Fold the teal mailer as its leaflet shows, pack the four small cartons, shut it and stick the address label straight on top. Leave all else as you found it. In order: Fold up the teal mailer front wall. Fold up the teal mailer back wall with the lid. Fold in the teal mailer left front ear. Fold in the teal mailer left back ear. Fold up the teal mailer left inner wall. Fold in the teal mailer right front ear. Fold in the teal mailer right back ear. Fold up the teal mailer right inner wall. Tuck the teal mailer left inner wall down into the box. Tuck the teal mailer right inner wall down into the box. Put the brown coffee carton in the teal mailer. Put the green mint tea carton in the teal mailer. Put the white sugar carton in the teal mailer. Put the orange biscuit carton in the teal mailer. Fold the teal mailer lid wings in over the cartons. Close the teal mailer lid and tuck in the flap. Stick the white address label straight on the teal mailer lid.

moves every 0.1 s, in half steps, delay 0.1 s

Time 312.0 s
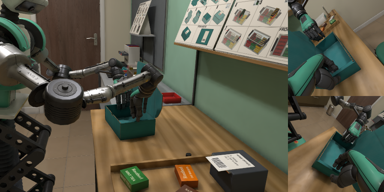C516 R495590483500600500461500592020t515529624i521565625m504564625r488565621l472567609e450549403 L473598540501600500461500592004t515462623i521444626m504443625r487443621l473441609e389570587

R500518500498500500500
R500518500
R500522500
R502526498i501500501m500501500
R502530496i501499501m500502501
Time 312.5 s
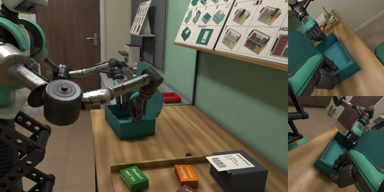C516 R494592483500600500459500591019t515529624i521563624m504564625r488565621l472567609e450549404 L472598540501600500461500592004t514462623i521444626m504443625r487443621l473441609e389570587

R502532496i501498501m500504502
R503532494m499505503
R503534494i499500501m499507503
Ri499502501m499508503
Ri498504502m499509504
R503534492i498505502m499510504
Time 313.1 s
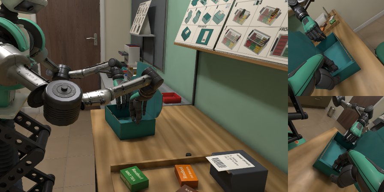C516 R494592483499600502459498591018t515529624i521561624m504563624r488565621l472567609e450550404 L472598540501600500460501592004t514462623i521444626m504443625r487443621l473441609e389570587

Ri497506502m500511504
R503534494i499505502m500508503
R502524496i500501500m500502501
R502510498t500499500i501499500m500499500r500501500
R502498498t500498500i501501500m500500499r500502500l500502500
